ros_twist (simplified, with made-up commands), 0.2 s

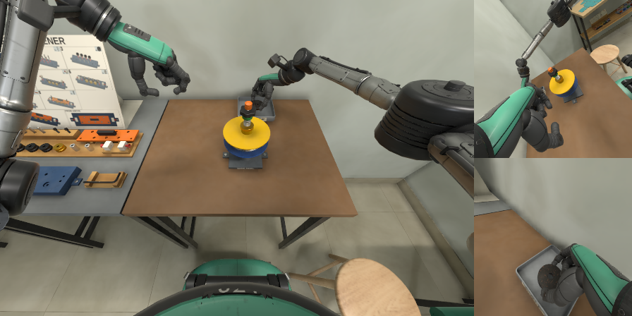R 707 -79 877, -17 34 -93, 90 43 -1, 32, tips 15 14 124, 15 78 126, 6 43 67, -10 41 60, -21 41 54. L 485 161 1048, 0 0 -100, -19 98 0, 17, tips 17 -24 106, 17 -70 108, 6 -44 74, -10 -40 66, -21 -39 59. Base. Head 0 45. Camera 142 0 1268, 60 0 -80, 0 -100 0

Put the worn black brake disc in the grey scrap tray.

right_twist: {linear: {x: -0.002, y: 0.000, z: -0.058}, angular: {x: 0.00, y: -0.03, z: 0.01}}
right_gripper: {position: 0.018}
right_thumb: {thumb_x: 0.000, thumb_y: 0.000, thumb_z: 0.000}
right_index: {index_x: 0.000, index_y: 0.000, index_z: 0.000}
right_middle: {middle_x: 0.000, middle_y: 0.000, middle_z: 0.000}
right_ring: {ring_x: 0.000, ring_y: 0.000, ring_z: 0.000}
right_little: {little_x: 0.000, little_y: 0.000, little_z: 0.000}
left_twist: {linear: {x: 0.000, y: 0.000, z: 0.000}, angular: {x: 0.00, y: 0.00, z: 0.00}}
left_gripper: {position: 0.017}
left_thumb: {thumb_x: 0.000, thumb_y: 0.000, thumb_z: 0.000}
left_index: {index_x: 0.000, index_y: 0.000, index_z: 0.000}
left_middle: {middle_x: 0.000, middle_y: 0.000, middle_z: 0.000}
left_ring: {ring_x: 0.000, ring_y: 0.000, ring_z: 0.000}
left_little: {little_x: 0.000, little_y: 0.000, little_z: 0.000}
cmd_vel: {linear: {x: 0.000, y: 0.000}, angular: {z: 0.00}}
head: {pan: 0.00, tilt: 0.00}
